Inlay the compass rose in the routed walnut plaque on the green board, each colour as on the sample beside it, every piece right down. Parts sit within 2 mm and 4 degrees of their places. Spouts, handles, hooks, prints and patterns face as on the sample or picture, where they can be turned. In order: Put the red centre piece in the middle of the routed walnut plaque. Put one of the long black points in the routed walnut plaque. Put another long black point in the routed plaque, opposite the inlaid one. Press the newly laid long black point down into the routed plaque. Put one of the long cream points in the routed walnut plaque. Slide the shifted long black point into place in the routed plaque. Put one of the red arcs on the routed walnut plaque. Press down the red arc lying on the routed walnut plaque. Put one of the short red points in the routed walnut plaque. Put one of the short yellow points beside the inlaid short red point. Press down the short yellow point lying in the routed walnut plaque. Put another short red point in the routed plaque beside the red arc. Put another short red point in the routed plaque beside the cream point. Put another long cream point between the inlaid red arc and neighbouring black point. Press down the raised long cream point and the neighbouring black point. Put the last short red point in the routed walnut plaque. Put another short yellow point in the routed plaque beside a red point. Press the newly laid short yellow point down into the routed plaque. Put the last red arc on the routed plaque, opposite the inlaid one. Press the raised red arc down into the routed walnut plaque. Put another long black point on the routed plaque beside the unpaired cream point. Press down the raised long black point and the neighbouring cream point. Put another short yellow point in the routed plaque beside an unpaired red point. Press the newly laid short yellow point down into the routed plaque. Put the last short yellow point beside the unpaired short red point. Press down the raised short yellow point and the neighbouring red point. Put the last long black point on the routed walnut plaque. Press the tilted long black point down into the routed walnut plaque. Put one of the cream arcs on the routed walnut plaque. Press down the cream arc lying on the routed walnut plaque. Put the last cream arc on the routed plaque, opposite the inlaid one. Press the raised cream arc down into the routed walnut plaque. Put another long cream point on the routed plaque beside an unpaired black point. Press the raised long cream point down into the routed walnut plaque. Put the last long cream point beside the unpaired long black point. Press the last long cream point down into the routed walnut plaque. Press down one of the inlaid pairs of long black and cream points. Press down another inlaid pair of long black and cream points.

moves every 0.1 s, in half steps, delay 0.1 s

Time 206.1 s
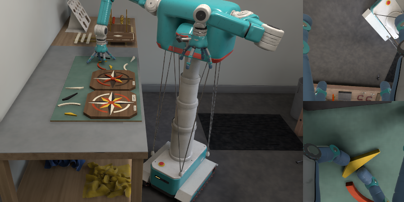C530 R424696712498600500550501414019t500484611i594500611m500516612r404500609e443581746 L554626559500600500418500558126t500573623i573500623m500427623r427500623e623590544

Rt500504501
Rt500502500m500497500
Rt500501499i502500499m500497498r501500501
Rt500501498i499500500m500496497r503500503
Rt500503498i498500502m500495497r504500504
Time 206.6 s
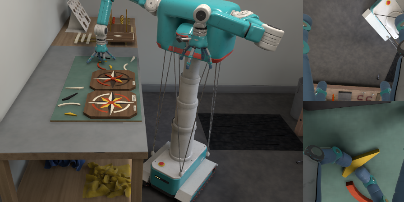C530 R424696712498600500550501414012t500487611i594500610m500512612r404500609e443581746 L554626559499600500418500558126t500573623i573500623m500427623r427500623e623590544

Ri495500504r504500504
Ri495500504
hold
Rr501500501
